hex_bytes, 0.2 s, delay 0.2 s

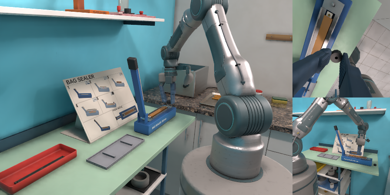R 145 384 1187, 8 99 -12, 93 -12 -36, 24. Base. Camera 514, 1 30 96, 100 -4 0

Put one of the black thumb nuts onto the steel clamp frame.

6576EC80A7EB80E761C97800800800
